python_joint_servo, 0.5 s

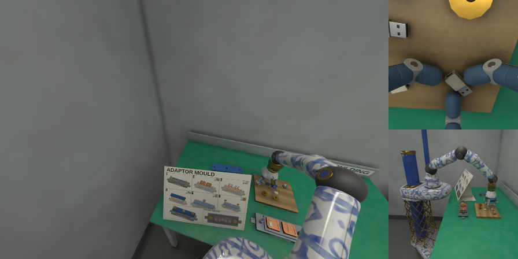R joints 16 61 27 80 -33 46 -55, 607 5 21, 0 0 -100, 23 97 0, 26, tips 0 -21 132, 18 10 132, -18 10 133. Torso joints 578. Base. Camera 15 192 813, 68 37 -63, 48 -88 0
arm.servo_j([0.286, 1.066, 0.471, 1.404, -0.575, 0.811, -0.965])
arm.gripper.move(0.026)
arm.move_thumb(0.000, -0.021, 0.132)
arm.move_index(0.018, 0.010, 0.132)
arm.move_middle(-0.018, 0.010, 0.133)
torso.move(0.578)
base.move(0.000, 0.000, 0.000)

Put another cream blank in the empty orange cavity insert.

arm.gripper.move(0.018)
arm.move_thumb(0.000, -0.016, 0.132)
arm.move_index(0.014, 0.008, 0.131)
arm.move_middle(-0.013, 0.008, 0.131)
